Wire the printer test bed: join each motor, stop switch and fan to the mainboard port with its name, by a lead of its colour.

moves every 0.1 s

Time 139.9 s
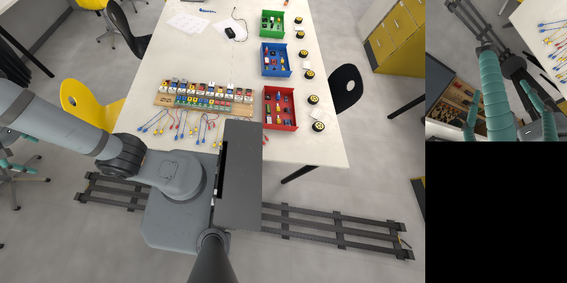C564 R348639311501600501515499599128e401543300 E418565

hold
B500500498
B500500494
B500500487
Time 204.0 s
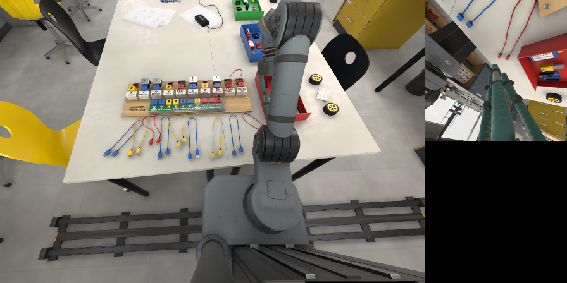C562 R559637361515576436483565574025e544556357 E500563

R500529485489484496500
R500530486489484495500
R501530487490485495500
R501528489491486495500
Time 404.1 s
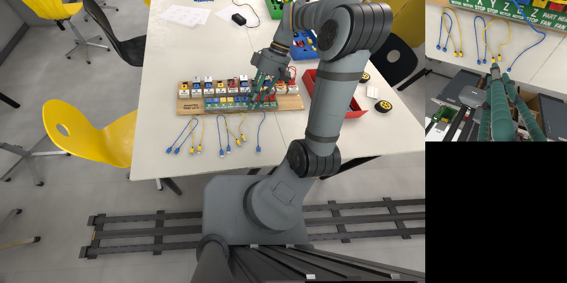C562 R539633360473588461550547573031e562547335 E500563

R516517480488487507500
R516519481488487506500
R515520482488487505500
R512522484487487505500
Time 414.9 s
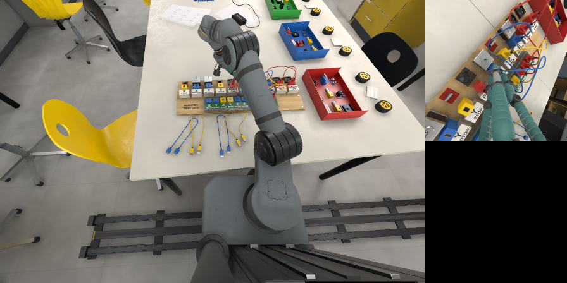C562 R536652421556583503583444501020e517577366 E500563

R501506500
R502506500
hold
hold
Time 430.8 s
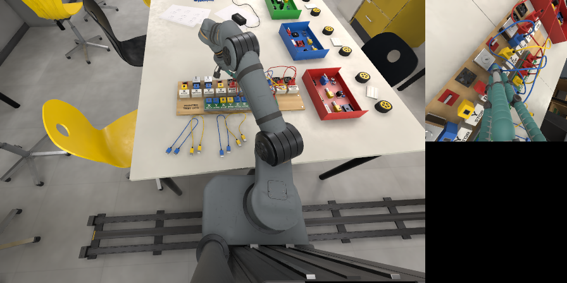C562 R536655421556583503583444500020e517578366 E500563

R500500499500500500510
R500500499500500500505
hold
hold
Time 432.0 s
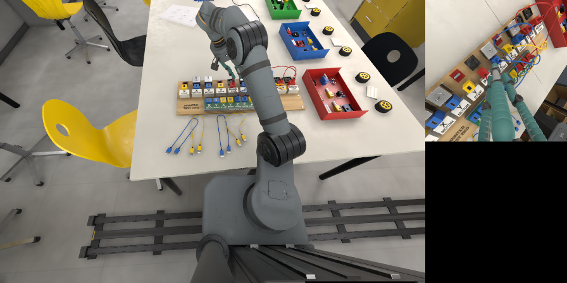C562 R528642418544589509588455514028e519568360 E500563

R489479489497486512500
R489481487496486512500
R491483486495486512500
R492485485495486512500
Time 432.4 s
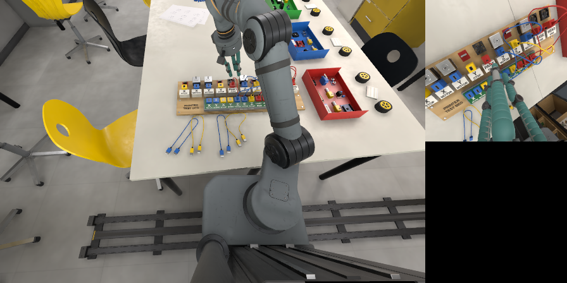C562 R524634413528595512590470532028e528558352 E500563

R493487483495486512500
R494488481494486512500
R495490480493486511500
R497492479492486510500
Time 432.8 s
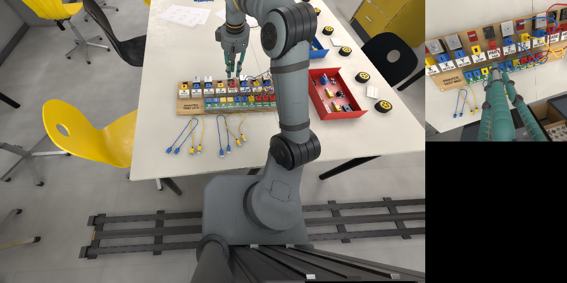C562 R521629404507600506583491555028e537552346 E500563

R497494478492486510500
R498496477491487510500
R498497476491486509500
R499499476490486509500
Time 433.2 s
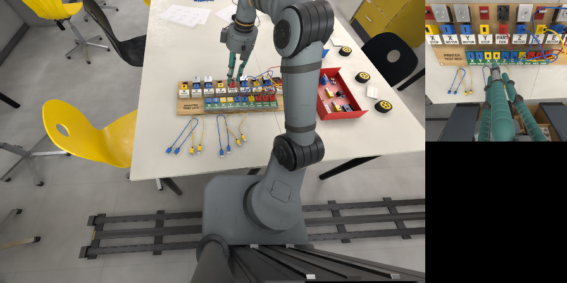C562 R520627396494600496571507570028e543549343 E500563

R500501476490486508500
R500503476490486507500
R500504475489485507500
R501505475489485507500
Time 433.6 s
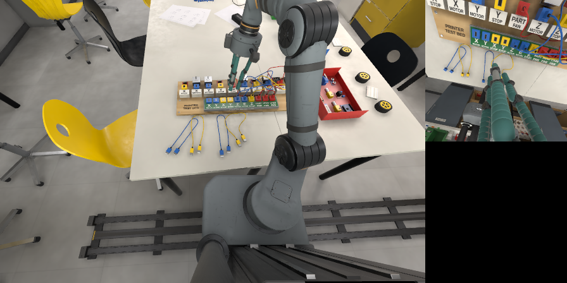C562 R520628384484596476550528582028e546550344 E500563

R502508476489486506500
R502509476488486505500
R501511476488485504500
R501512477488485504500
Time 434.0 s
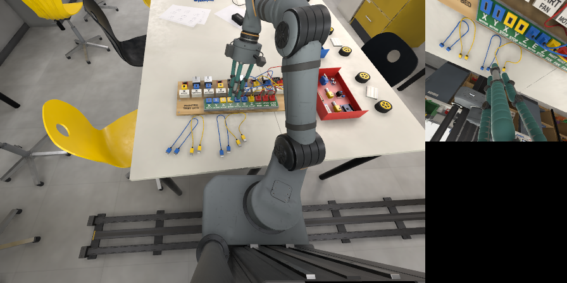C562 R520632373484589457529546584028e546554348 E500563

R502514477488486503500
R503515478488486502500
R502517479487485502500
R502519480487485501500
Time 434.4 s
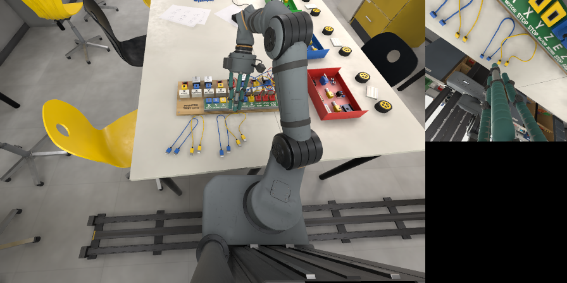C562 R521639364492579439510562578028e542560355 E500563

R502520482488486501500
R502521483488486500500
R503523484487485499500
R502524486488485498500
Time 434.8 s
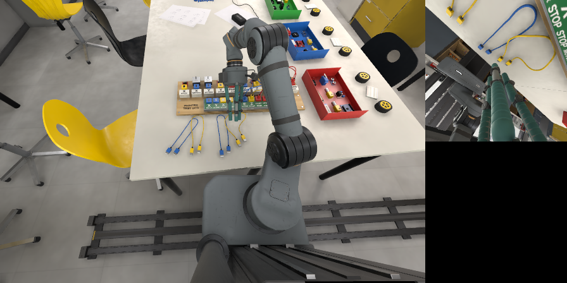C562 R522647358504567426496574567028e534570363 E500563

R502525487488486498500
R502525489489487498500
R501523492490488498500
R501518495493491498500
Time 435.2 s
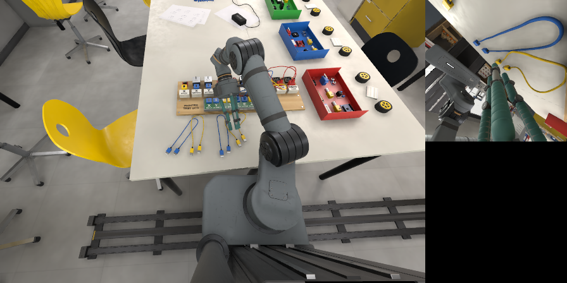C562 R523659353523552418486586550028e523584369 E500563

R501511497496494499500
R501505498
hold
hold
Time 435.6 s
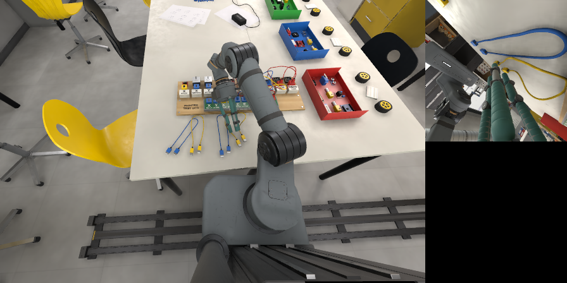C562 R523661352526550417484587547028e520588370 E500563

R502500492501499500497
R505502484500497500500
R506505480500497500500e502495491
R505509482500497500500e502499491
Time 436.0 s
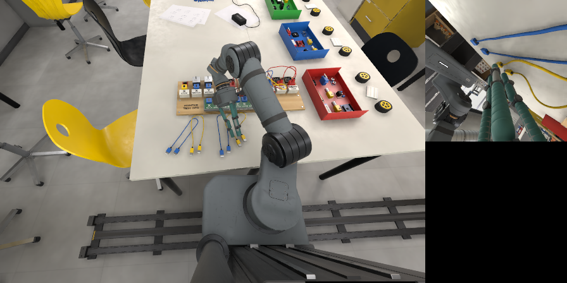C562 R524662347529550418483587547025e520585368 E500563

R504510488
R502510494
R501508498
R500506499501500500475
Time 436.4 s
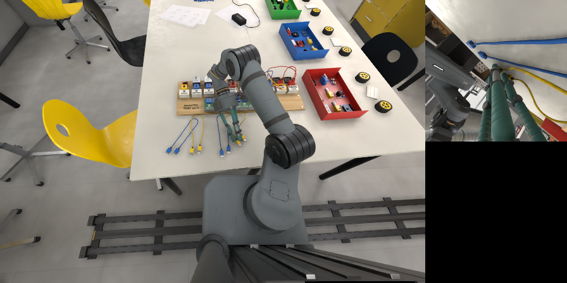C562 R526666343531550419482587546025e521587366 E500563

R500504500
R501503501500500500500
hold
hold
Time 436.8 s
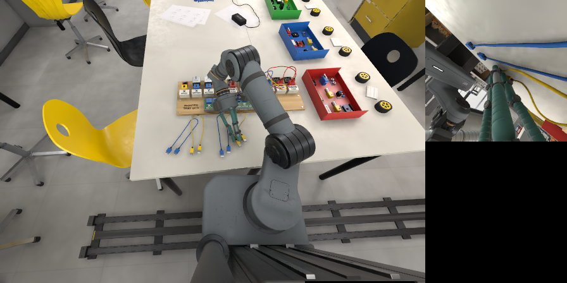C562 R526667343530550419482587546018e521588367 E500563

hold
hold
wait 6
R501498501501500500500
R501493501501501500500
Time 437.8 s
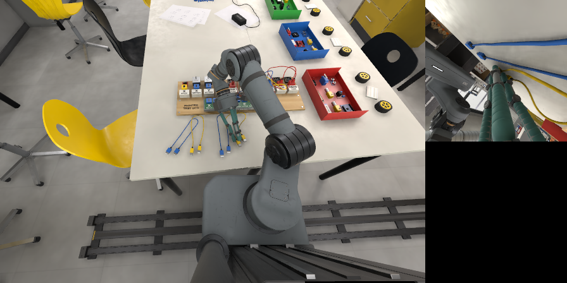C562 R526667343531550419482587547018e521587366 E500563

R501486501503504501500
R502481501505507502500
R504478502508511503500
R504478502510514503500
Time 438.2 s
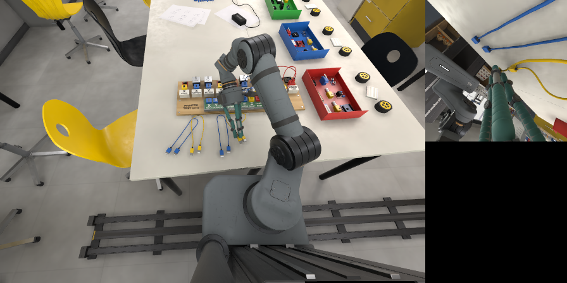C562 R527658344519559421486581557018e528577363 E500563

R504479503512515502500
R504480504512515502500
R503481506512515501500
R503483507512515501500
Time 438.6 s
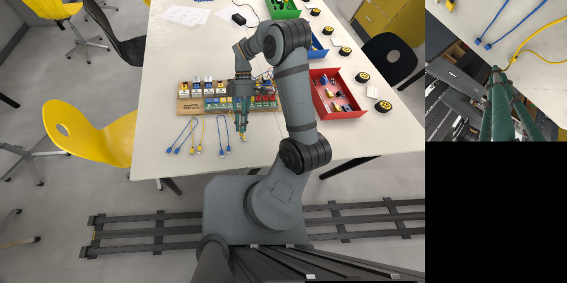C562 R529650346501573432499568573018e542562353 E500563

R502484508512515500500
R502485508512515499500
R501485510512515498500
R501487510511515498500
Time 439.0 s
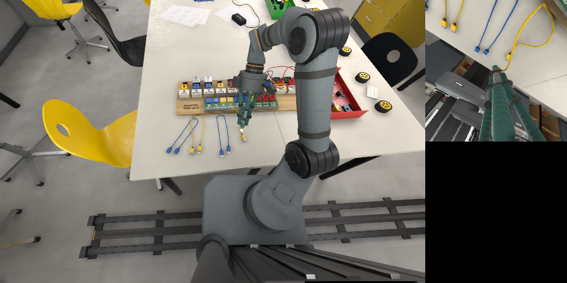C562 R529644349489585448518553583018e551552341 E500563

R500488511511515497500
R500489512512515497500
R499490513512515496500
R499491514511515495500
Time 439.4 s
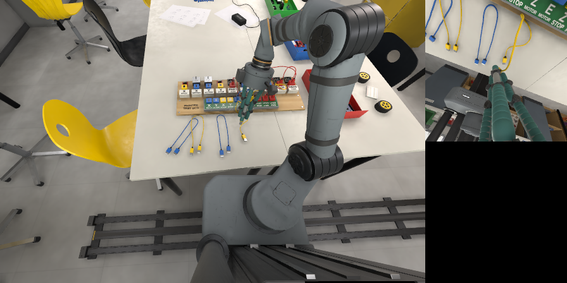C562 R529640354484592465537539584018e556545330 E500563

R498493515511515494500
R497494516511515494500
R497495516510515494500
R497496517510515493500
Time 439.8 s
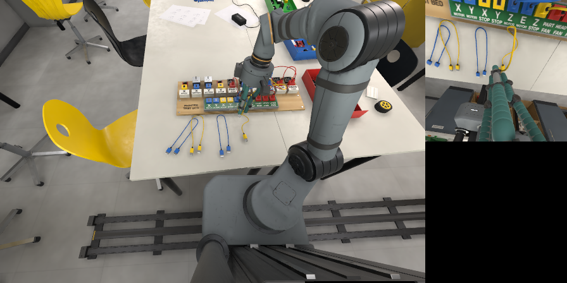C562 R528637361488598485561519577018e556541323 E500563

R496497518510515492500e495499492
R495498518509515491500
R495500519509516491500
R494502520508516491500
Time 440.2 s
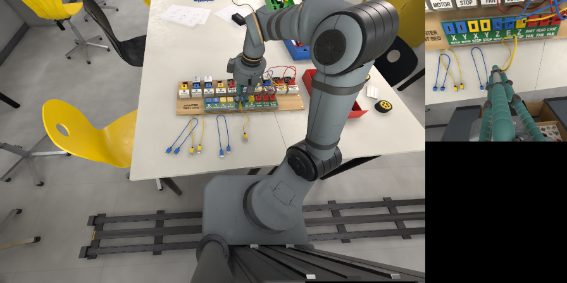C562 R527636368498600499576503565018e553541321 E500563

R493503521508515490500
R493504521507515489500
R493505521507515489500
R493507522506515489500
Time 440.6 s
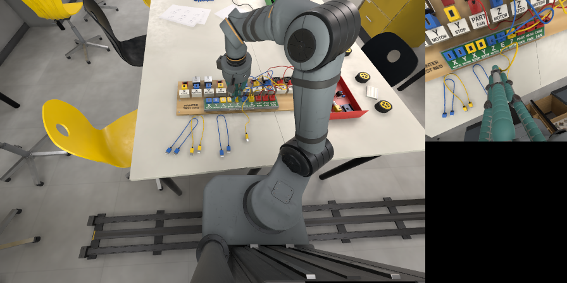C562 R524638379516598508589482543018e543543326 E500563

R492508522505515488500
R491509522505515488500
R491511522505515488500
R492512522504515488500
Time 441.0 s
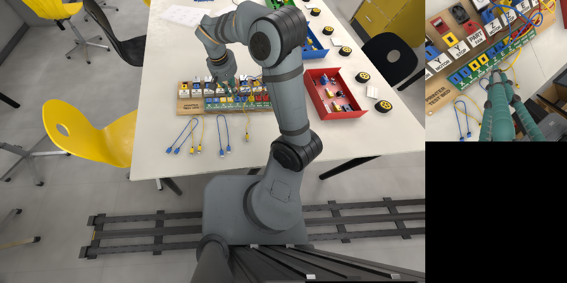C562 R520642388536593508591463520018e529550337 E500563

R491512522503514488500
R491512520502512488500
R493510514502509491500
R496507509501506494500
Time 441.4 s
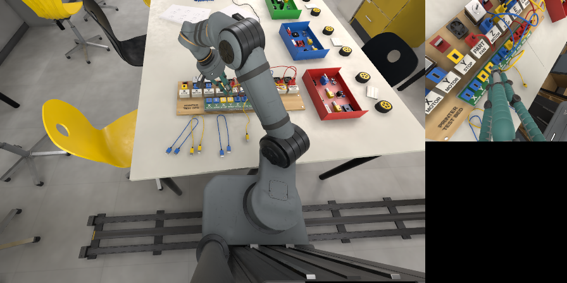C562 R517646395550586503586450503018e514561349 E500563

R499503504
hold
hold
R500500500500500500500
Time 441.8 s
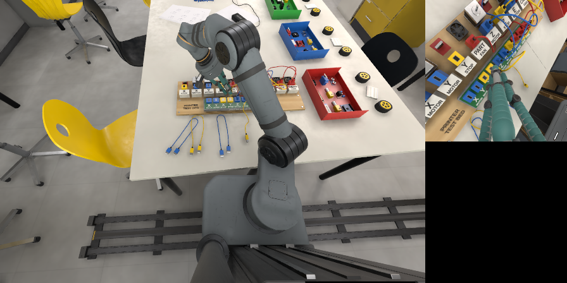C562 R516647396551586502586449502018e512563351 E500563

hold
hold
hold
hold
hold
